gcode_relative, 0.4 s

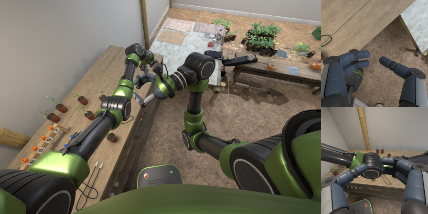R 386 48 1389, 25 92 -31, 97 -26 0, 27, tips 0 -23 129, 12 22 131, -12 22 131. L 811 -19 1104, 31 -3 -95, 34 -93 14, 19, tips 0 19 130, 12 -18 131, -12 -18 131. Base. Camera 102 -10 1732, 50 -7 -86, -13 -99 0

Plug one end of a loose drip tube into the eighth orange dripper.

T1 G91 G1 X0.2 Y0.3 Z-35.6 A0.0 B0.0 C0.0 S27.7
T2 G91 G1 X0.3 Y-0.4 Z-35.3 A0.0 B0.0 C0.0 S19.8
